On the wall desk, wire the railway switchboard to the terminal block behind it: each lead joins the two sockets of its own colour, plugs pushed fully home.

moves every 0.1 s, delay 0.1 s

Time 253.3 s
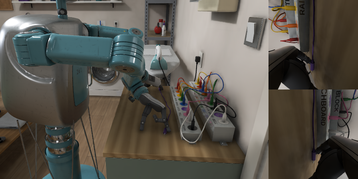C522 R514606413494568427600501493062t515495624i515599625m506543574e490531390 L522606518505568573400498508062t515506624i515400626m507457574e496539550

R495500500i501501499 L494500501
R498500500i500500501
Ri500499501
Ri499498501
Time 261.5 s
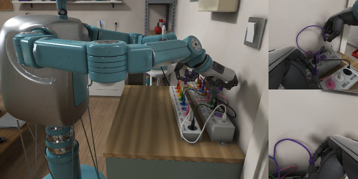C522 R576568417532580551587497450002t517534606i519557608m506545563e479528364 L551573445481579441404498528002t517466606i518443608m507455563e498543543

R502537500512501494500 L503542494486503501500
R500533500507500497500t500505497i500495497 L501537498493501500500t500495497i501506496e491523498
R499526500503500499500t500503498i500497498 L500529500497500500500t500497499i501504498e494513498
R500519500m500500501 L499522500t500498499
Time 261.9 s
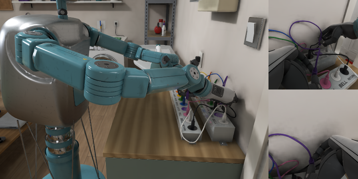C522 R578582417537569562586499450002t517534606i519557608m506545563e476541363 L552589442478567430405502532002t517466606i518443608m507455563e494557541

R500511501t501503499i500496498 L499513500t501497498m500501501
R500506501 L500507500
R500502500 Lm500501502
hold
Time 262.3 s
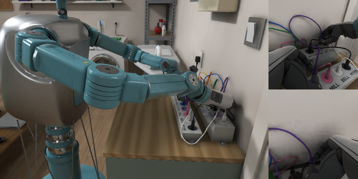C522 R578586418537569562586499449002t518534606i518557608m506544564e476544364 L552594442478567429405502532002t518466606i519443608m507456564e493560540

hold
R499503499 L499503500
R498505499 L498505500
R499506499 L498506500
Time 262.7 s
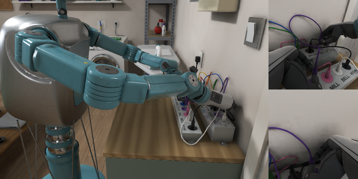C522 R577587417537569562586499449002t518534606i518557608m506544564e476544363 L551595442478567429405502532001t518466606i519443608m507456565e493560540

R500505500 L500505500
R500504500 L500505500
R500504500 L500504500
hold
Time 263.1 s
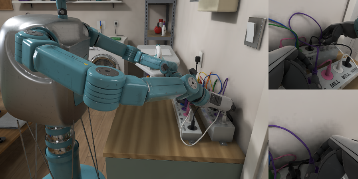C522 R577589417537569562586499449002t518534606i518557608m506544564e476545364 L551596442478567429405502532001t518466606i519443608m507456565e492561540

Rt500504498m500500501
R500502500t500505498i501495498 L500501499
Ri501494497m500500499
Rt500506497i501493497 L500501500
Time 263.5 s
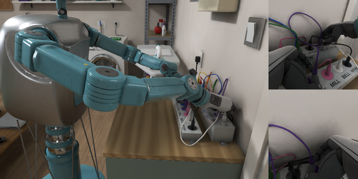C522 R577589417538569562586499449002t518534606i518557608m506544565e476545364 L551597442478567429405502532001t518466606i519443608m507456565e492561540

Rt501511494i502489494m500501500 Lt501495498i501506497
R500503500t502519489i504483488m500500501 L500502500t501491496i502510495
Rt503525484i505477483 Lt501488494i502512493m500500499
R500504500m500500499 L500503500t501486493i502514492m500499499
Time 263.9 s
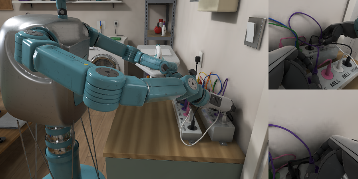C522 R577589417538569562586499449002t518534606i518557608m507545564e476545364 L551597442478567429405502532001t518466606i520443608m507456565e492561540

R500505500500500500500t503525483 L500504500t502483491i502516490m500499498
R500506500i505477482 L500505500t502481489i502518488
R500508501 L500506500t503478487i503520486
R500509501 L500507500t503476484i505522483
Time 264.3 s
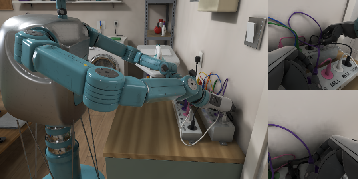C522 R577589417538569562586498449001t519534607i519557608m507545563e476546364 L551597442478567429405503532002t518466607i519443608m507455563e492562539

R500509501 L500508501t503475483i505523483
R499508501 L499507501500500501500i505523482
R499509501 L499508501
hold
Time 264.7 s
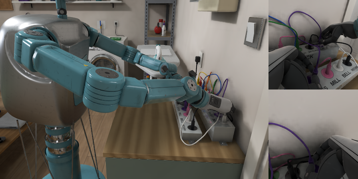C522 R577590417538569562586498449001t519534607i519557608m507545563e476546364 L551598442478566429405503532002t518466607i519443608m507455563e492562539

hold
R499509500 L500507501
R498509500 L501508501
R498510499 L501508502
R498511499 L501509502
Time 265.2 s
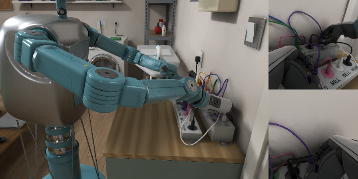C522 R577590417538569562586498450001t519534607i519557608m507545563e476546364 L551598442478566429405503532001t518466607i519443608m507455563e492563539

R497512499 L501510502
R497514499 L501512503
R497515499 L500513503
R497516499 L500513502
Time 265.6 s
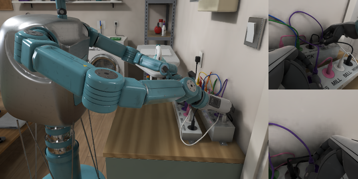C522 R577591417538569562586497450001t520534607i519557608m506545563e475547364 L552599443478566429405503532001t519466607i519444608m507455563e492563539

hold
hold
hold
hold
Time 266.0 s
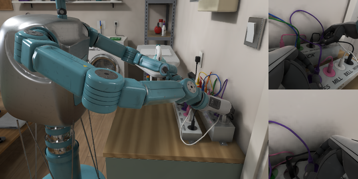C522 R577591417538569562587497450001t520534607i519557608m506545564e475547364 L552599443478566428405503532001t519466607i519444608m507455563e492563539

R498508500t501524483i505478483 L500506501t502475483i505521484
R499504500t500516491i503486491m500499503 L500502501t500484490i502513491m500501503
R499503500t498503498i500499497 L500502500t499496497i500500498m500502508
R499502500t497497499i499506499m500499506 L499501500t498503500i499493500m499500508
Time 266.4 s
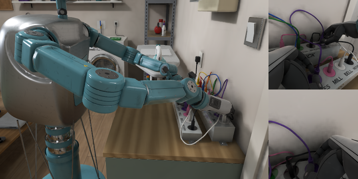C522 R577591417537570562587498450001t520534607i518557608m506544565e475546364 L552599443478567429405502532001t519466607i519444608m507456564e492563539

R499499500t497496499i499507499m500500505 L499496499t498504501i498492500m499500506
R501495501t498495500i499507500m500500504 L499491498t498505502i498492501m499500506
R502491501i500503501m500500505 L499488498t499502500i498494501
R502490502t500499501i500500501 L498489498t500500499i499499500m500500502
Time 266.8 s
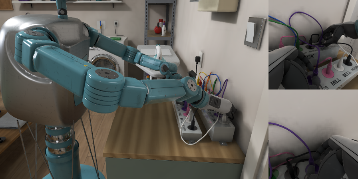C522 R577589417537569562586499449009t517530606i518564607m506544571e476546363 L551596442477567429405502532009t517470608i517435608m506457574e492562540

R501493501m500500503 L499493498i500501500
Ri500499500
R500500500 Li500502500
hold
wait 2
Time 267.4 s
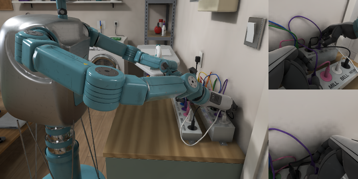C522 R577587417538569562586499449008t517530607i518563608m506544574e476545363 L551595442478567429405502532007t517469606i518437608m506456574e492561540

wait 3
Rt500505500i500495500 Lt500496500i501505500
R501500500 L500501500
Ri500495500 Li501506500
Rt501501500i501494500 Lt500498500i500506500
Rt501497499 Lt500498500i500506500
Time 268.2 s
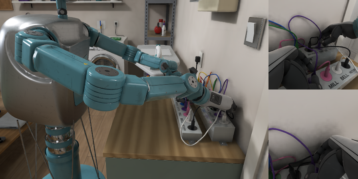C522 R577587417538569562586499449002t517534607i518559608m506544574e476545364 L551595442478567429405502532002t517466607i519441608m506456574e492561540

Rt500498499i500499499 Lt500502499i500501499
Rt500503497i501496497m500500499 Lt501491495i502510494m500500499
Rt500505498m500500498 Lt502482489i504518487m500500497
Lt504475484i506523482
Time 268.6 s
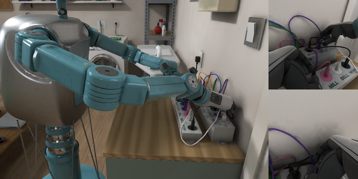C522 R577587417538569562586499449002t518533606i519556608m506544574e476545364 L551595442477567429405502532001t517466606i518444608m506456574e492561540

Ri501495498m500500497 Lm500500497
Rt500505498m500500497 Lt504475483i506524481m500500497
Rt500506497i501494497m500500497 Lt503475482m500500497
Ri501493496m500500497 Lm500500497
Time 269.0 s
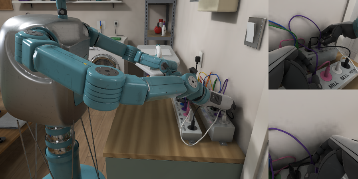C522 R577587417538569562586499449002t518534606i519556608m506544571e476545364 L551595442478567429405502532001t518466608i518444609m506456570e492561540

Rt500507497i501492496
L500501500t503474481i506524481m500500497
R500501500t500508496i501491495m500500498
R500503501t500509496 L500503500
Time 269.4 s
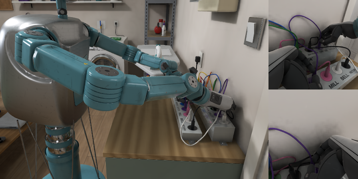C522 R577587417538569562586499449001t518534607i519556608m506544568e476545364 L551595442477567429405502532001t519466608i519444609m506456567e492561540

R499504501t501510495i502490494m500500498 L500504500t503473480i506525481m500500497
R499505500t501511495
Rt501511494i502489494
Rt500512494 Lm500499499
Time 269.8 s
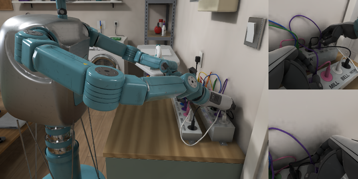C522 R577587418538569562586498449001t518534607i519556608m507544566e476545364 L551595442478567429405502532001t520466609i519445608m506456564e492561540

Ri502488493
Rt501513493m500500501 L499504499
Ri503487493
R500504500t501514492i503487492 L499505500
